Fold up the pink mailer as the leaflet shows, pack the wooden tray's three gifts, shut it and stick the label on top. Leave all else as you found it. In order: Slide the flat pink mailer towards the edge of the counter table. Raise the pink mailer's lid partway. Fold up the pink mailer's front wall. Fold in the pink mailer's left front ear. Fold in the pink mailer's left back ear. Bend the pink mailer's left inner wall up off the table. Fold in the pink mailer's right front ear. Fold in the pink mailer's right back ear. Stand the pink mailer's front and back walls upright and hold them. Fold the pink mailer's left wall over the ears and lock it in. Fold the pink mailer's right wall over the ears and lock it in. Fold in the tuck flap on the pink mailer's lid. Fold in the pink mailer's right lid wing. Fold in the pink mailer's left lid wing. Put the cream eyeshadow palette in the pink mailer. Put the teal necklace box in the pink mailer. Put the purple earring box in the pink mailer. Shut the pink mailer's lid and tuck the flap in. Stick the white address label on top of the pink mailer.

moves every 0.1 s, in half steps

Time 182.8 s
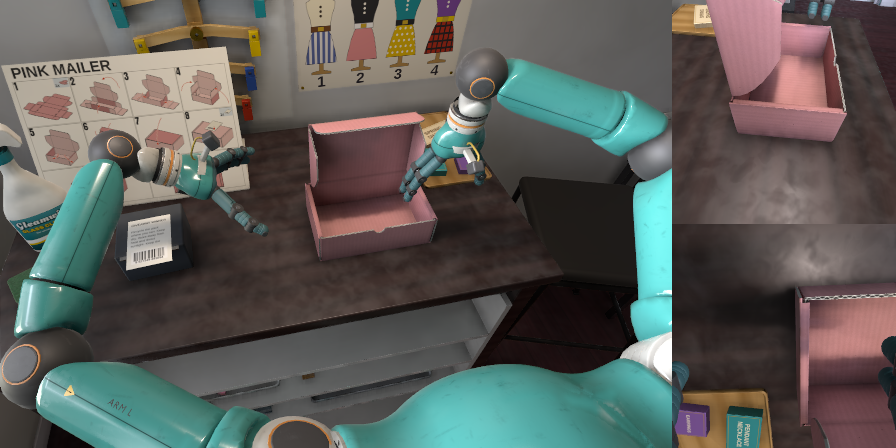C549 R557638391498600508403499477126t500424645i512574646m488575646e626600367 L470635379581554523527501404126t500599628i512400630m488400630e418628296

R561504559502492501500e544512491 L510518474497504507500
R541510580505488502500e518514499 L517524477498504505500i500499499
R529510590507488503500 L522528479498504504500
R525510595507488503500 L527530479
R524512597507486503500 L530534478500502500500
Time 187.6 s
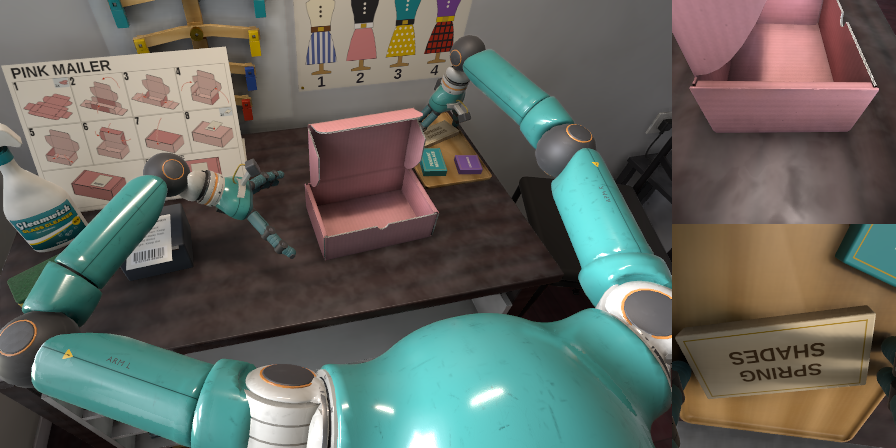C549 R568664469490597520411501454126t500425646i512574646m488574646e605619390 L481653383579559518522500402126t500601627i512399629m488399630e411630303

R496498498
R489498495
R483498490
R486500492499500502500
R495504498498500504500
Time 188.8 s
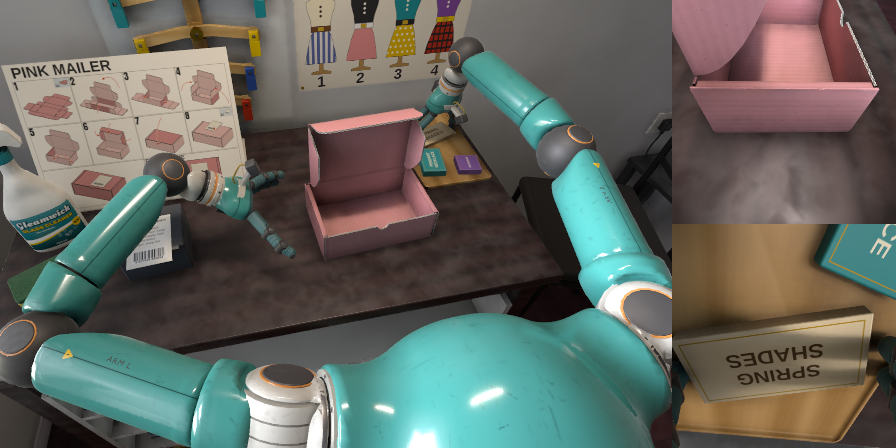C549 R565664467487597519411497454126t500425646i512572647m488574646e606619390 L481653383579559518522500402126t500601627i512399629m488399630e411630303

Rt500512500i500489500m500487501
Rt500512500i500488500m500488500
Rt500509500i500495500m500501500
Rt500498500i500494500m500501500
Rt500502502i500496501m500494502
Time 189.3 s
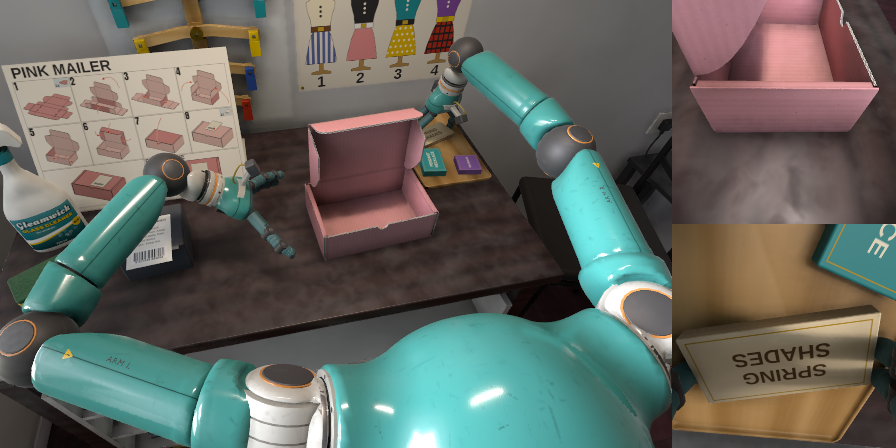C549 R565664467487597519411497454119t500431645i512565646m488568646e606619390 L481653383579559518522500402126t500601627i512399629m488399630e411630303

Rt500506503i500492502m500488502
Rt500512503i500490502
Ri500491503
Rt500513503i500490502m500491502
Rm500490502
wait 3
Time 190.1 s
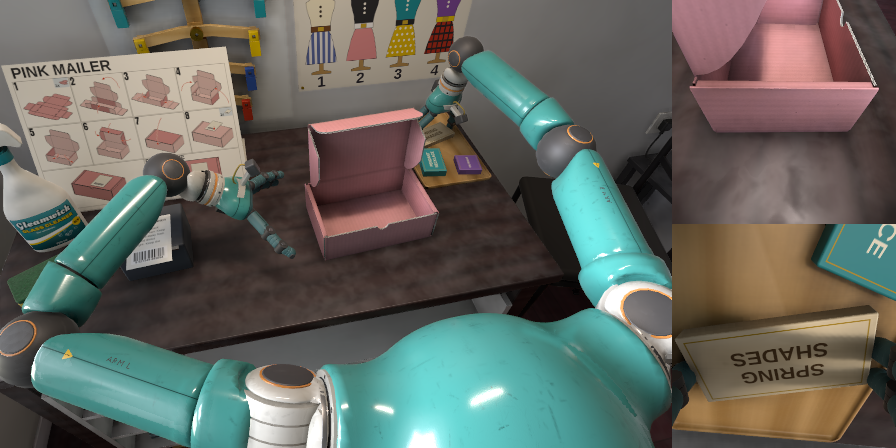C549 R565664467487597519411497454116t500432646i512564646m488566646e606619390 L481653383579559518522500402126t500601627i512399629m488399630e411630303

R502482501
R501460498
R498454475500504500500e528472495
R500464447500508500500
R504472423500510500500
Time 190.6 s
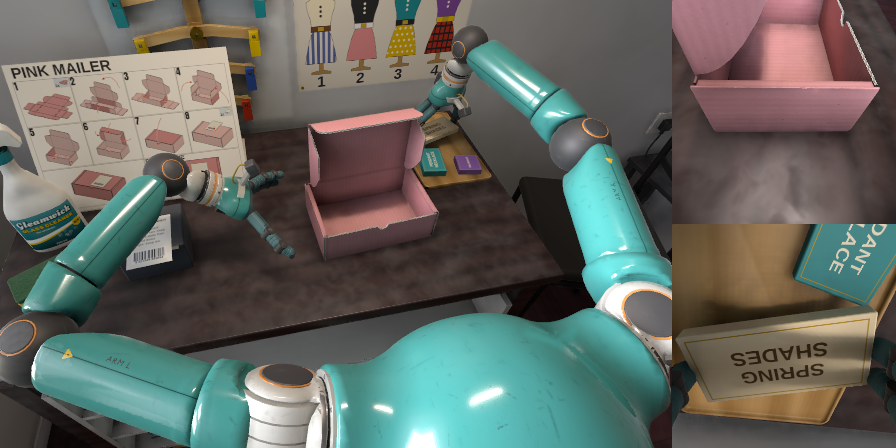C549 R565656462488597519410498457116t500432646i512564646m488566646e613615389 L481653383579559518522500402126t500601627i512399629m488399630e411630303

R503474407500512500500
R501474402500512500500
R501474402499512502500e560480479
R502474398497514501500e555480476
R502474400497514501500e546478477
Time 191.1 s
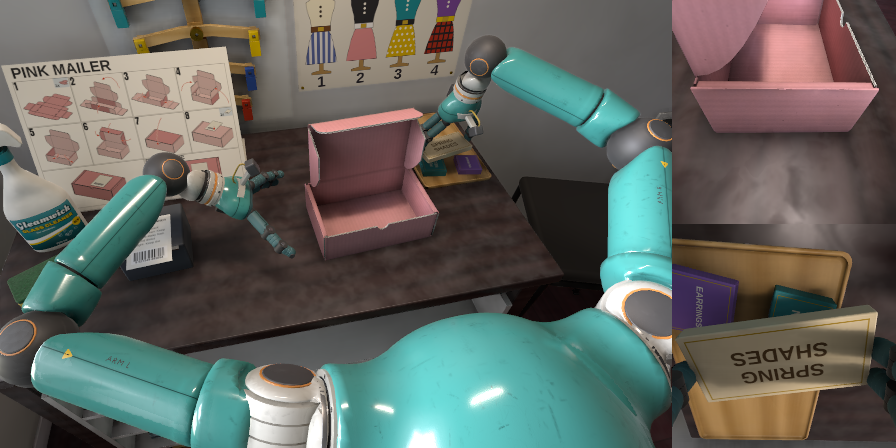C549 R566649435490597521405498468116t500432646i512564646m488566646e633610384 L481653383579559518522500402126t500601627i512399629m488399630e411630303

R502476400497514501500
R501472402498512499500
R501476402498512499500
R499472401499514502500
R500474403499514502500
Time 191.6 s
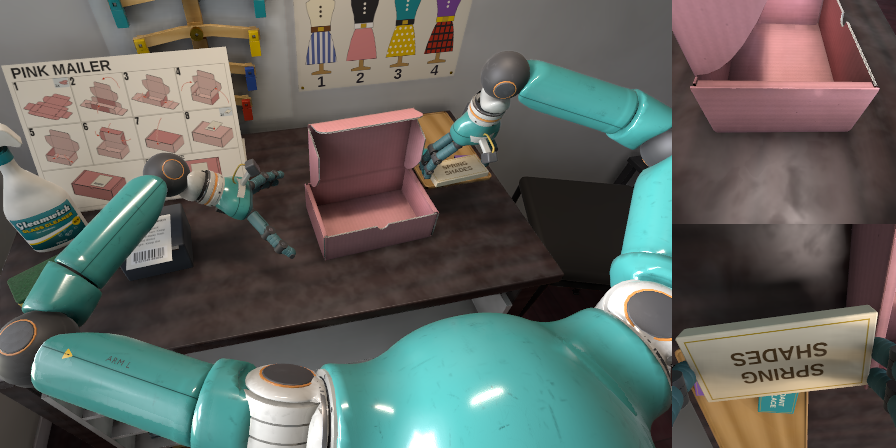C549 R566643408493597522402497480116t500432646i512564646m488566646e641605378 L481653383579559518522500402126t500601627i512399629m488399630e411630303

R495474405498512499500e502474490
R471482423498510499500e477472503
R443490446e448478518
R420496464e423484529
R405500477e407488530
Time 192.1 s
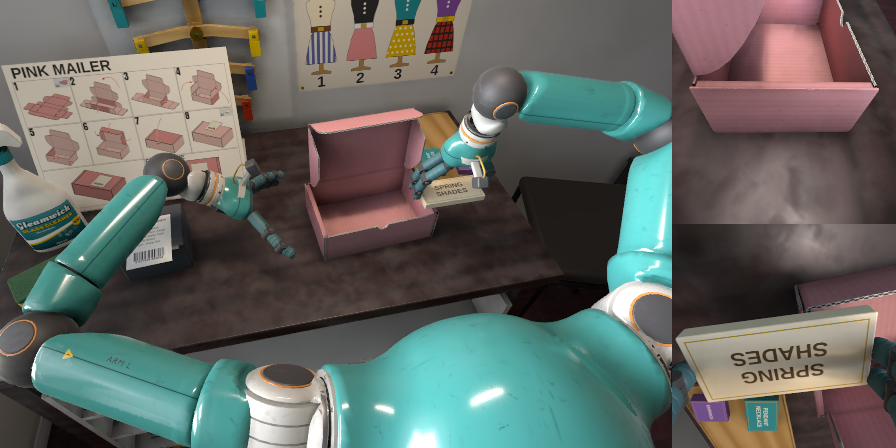C549 R556639389495597522401498487116t500432646i512564646m488566646e631599381 L481653383579559518522500402126t500601627i512399629m488399630e411630303

R400504483e399488524
R403506487500502500500
R410504501
R417508517
R426514528
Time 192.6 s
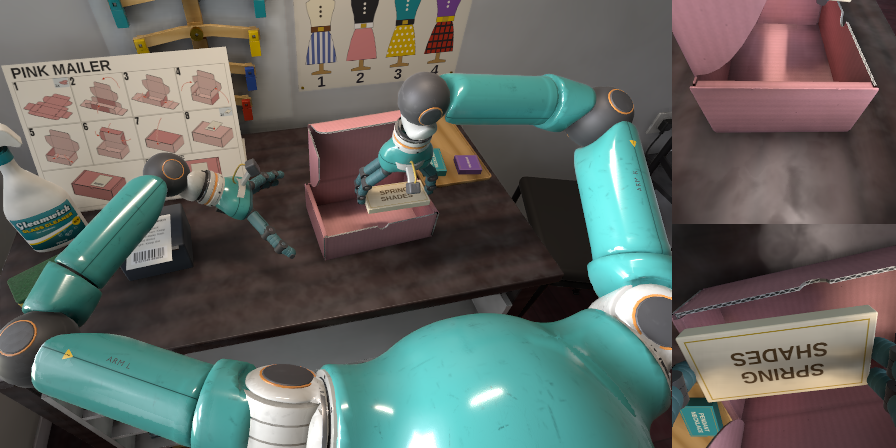C549 R530640388496598522401498488116t500432646i512564646m488566646e605598385 L481653383579559518522500402126t500601627i512399629m488399630e411630303

R438522531
R461542522
R483566508
R497576501e506536511
R500574500t500511502i500490502m500489502e507532510
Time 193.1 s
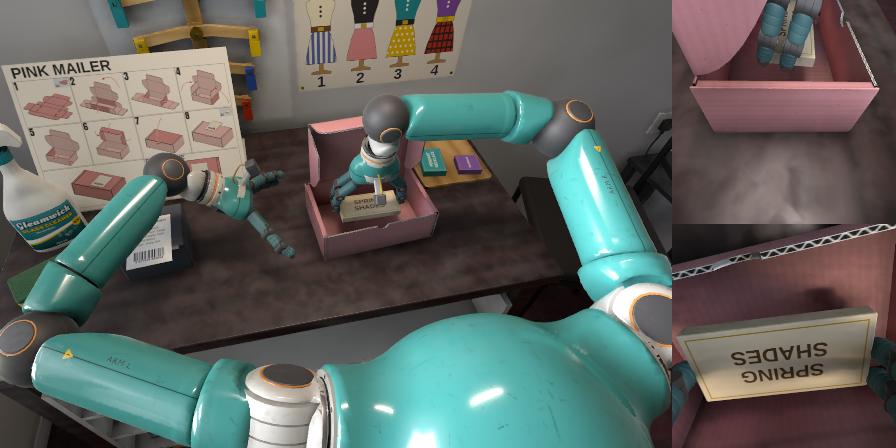C549 R520654392495597522401498488116t500432646i512564646m488565646e597605388 L481653383579559518522500402126t500601627i512399629m488399630e411630303

R502558501
R501542498
R501522498
R501508498
hold
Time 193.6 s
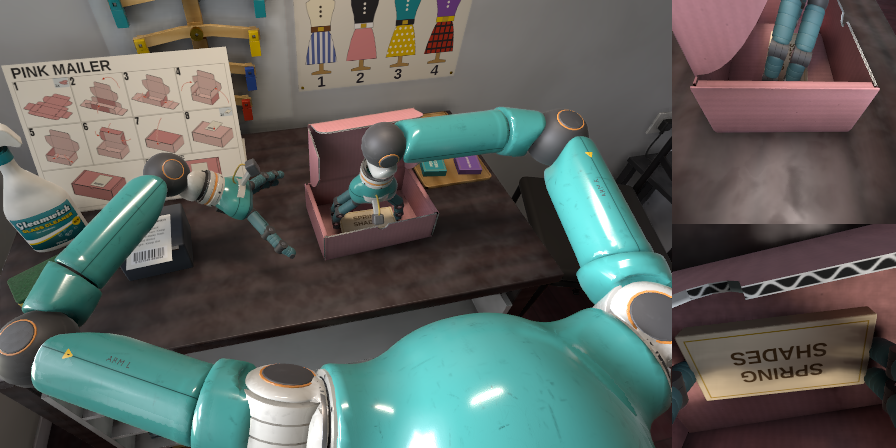C549 R520664392495597522401498488116t500431645i512563647m488565646e598610389 L481653383579559518522500402126t500601627i512399629m488399630e411630303

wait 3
R500498500
hold
R500498500
hold
hold
Rt500506501i500494501m500494501
Rt500501500i500499500m500499500
Rt500499500i500501500m500501500
Rt500498500i500503500m500503500
Rt500497500i500504500m500504500
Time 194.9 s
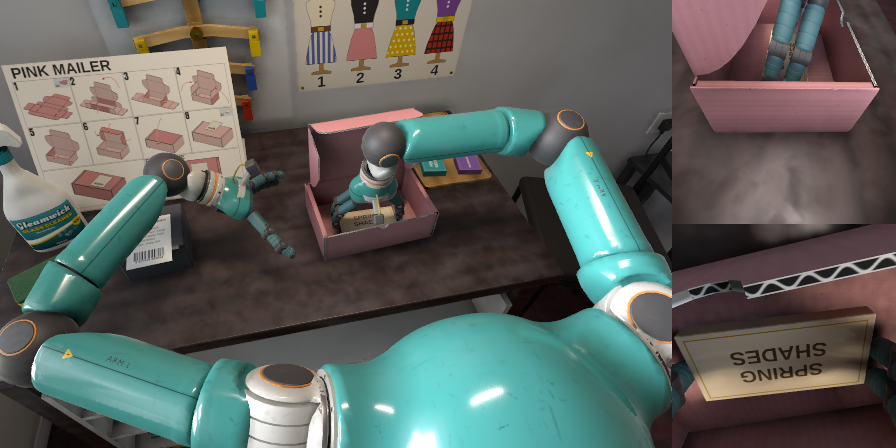C549 R520664392495597522401498488119t500429645i512565646m488566646e598610389 L481653383579559518522500402126t500601627i512399629m488399630e411630303

Rt500495500i500508500m500507500
Rt500494499i500509499m500508499
Rt500496500
Rm500503500
Ri500501500
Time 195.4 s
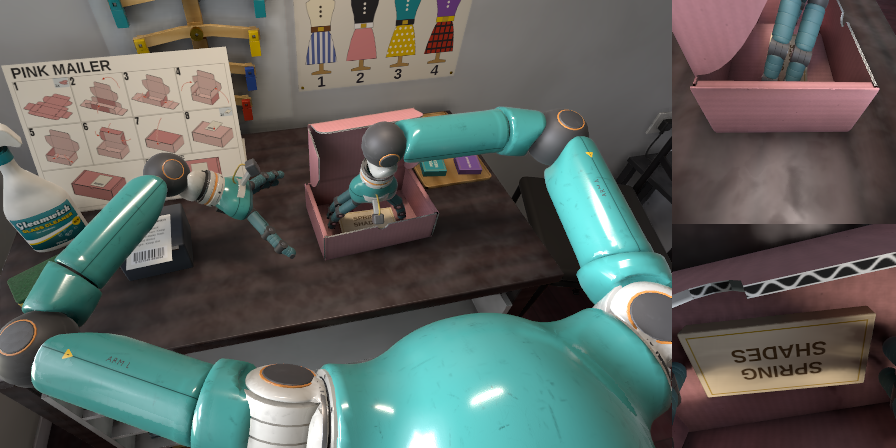C549 R520664392495597522401498488126t500423644i512575646m488575645e598610389 L481653383579559518522500402126t500601627i512399629m488399630e411630303

hold
hold
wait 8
R502462495t500509501i500495501m500493501
R506426487t500514501i500490501m500487501
R518412475i500488501
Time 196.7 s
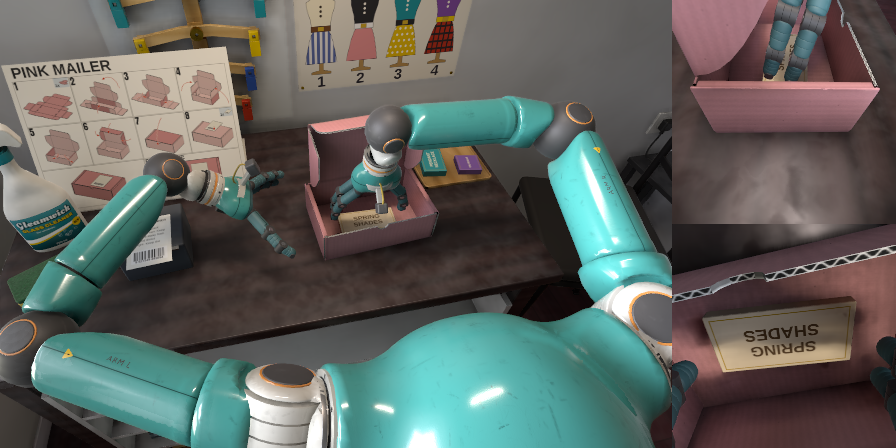C549 R521653390495597522401497488118t500433646i512569647m488566647e598606388 L481653383579559518522500402126t500601627i512399629m488399630e411630303

R533418467t500510500i500488500m500489500e525454487
R550430472t500507500i500489500m500489500e545458488
R566448481t500506500i500489500m500489500e560468488
R582470498t500505500i500488500m500489500
R595486512t500505500i500488500m500489500
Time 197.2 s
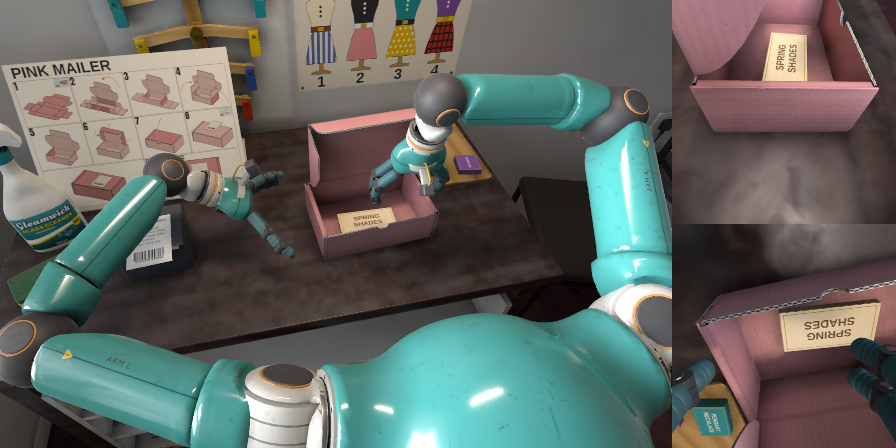C549 R539639386495597522401497488091t500443646i512551647m488551647e612597385 L481653383579559518522500402126t500601627i512399629m488399630e411630303

R602492518t500506500i500489500m500490500
R600494521t500508500i500495500m500496500
R581498534500504500500t500509500i500496500m500496500
R560504551498508499500t500509500
R532510576498512499500t500500499i500496500m500496500
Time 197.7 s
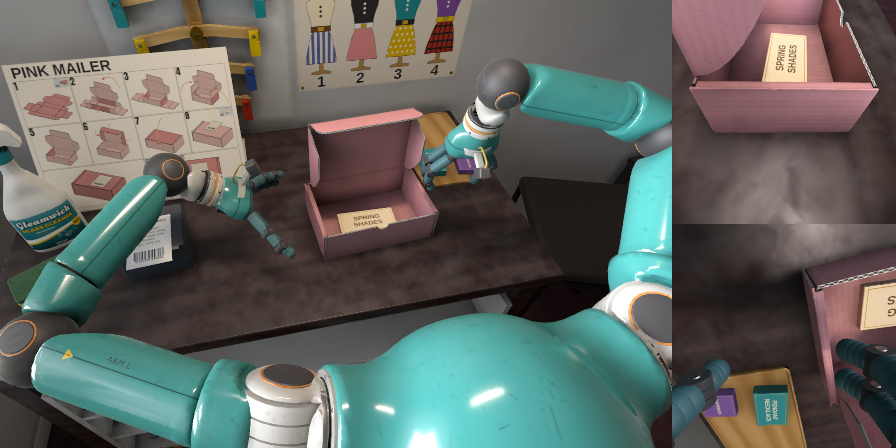C549 R561638396495597522400497492072t500454646i512543647m488543647e636601379 L481653383579559518522500402126t500601627i512399629m488399630e411630303

R508516594500516500500t500508499i500489499m500489499e495512506
R498520600501518503500t500502500i500499500m500499500e482510511
R498518602501518503500t500506500i500497500m500497500
R498518602502518501500t500499500i500505500m500505500
R498518596502518501500t500499500
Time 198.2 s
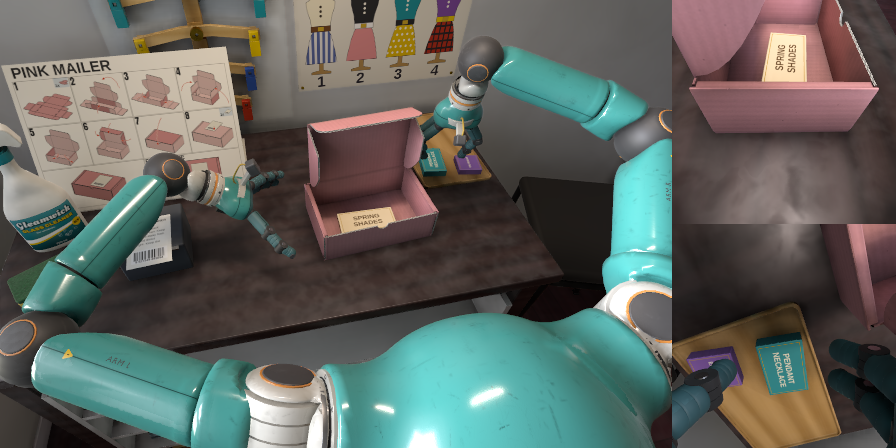C549 R562643424497598522400495509065t500458646i512539646m488539647e631605383 L481653383579559518522500402126t500601627i512399629m488399630e411630303

R499512561
hold
hold
hold
hold
hold
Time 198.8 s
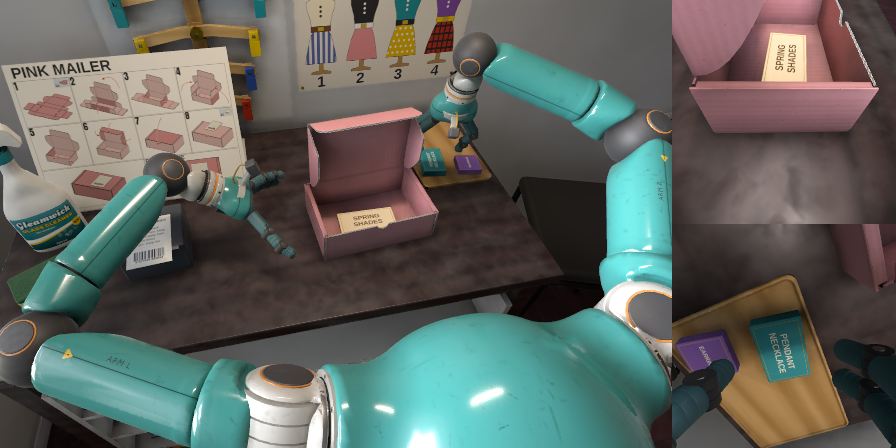C549 R562644429498597522401495511068t500457646i512542646m488542647e628607384 L481653383579559518522500402126t500601627i512399629m488399630e411630303

R501528522499502506500
R505556542500502511500
R506562540500500511500
R504552530500500509500e510522502
R501542518
